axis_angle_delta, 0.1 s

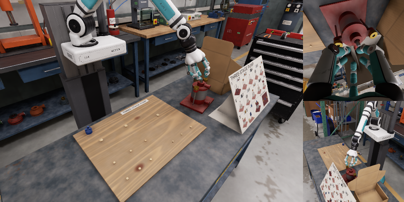R 627 377 203, 40 27 -87, 71 51 49, 36, tips 0 -26 147, 25 -8 146, 15 21 146, -15 21 147, -25 -8 147. Base. Camera 1030 -377 609, -59 56 -59, 68 73 1

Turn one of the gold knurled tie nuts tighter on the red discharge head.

position: 0.1 -1.1 -0.1; rotation: -0.50 -0.11 0.86 21.5; gripper: 3.7; thumb: 0.0 0.0 0.0; index: 0.0 0.0 0.0; middle: 0.0 0.0 0.0; ring: 0.1 0.1 0.0; little: 0.0 0.0 0.0
base: 0.0 0.0 0.0
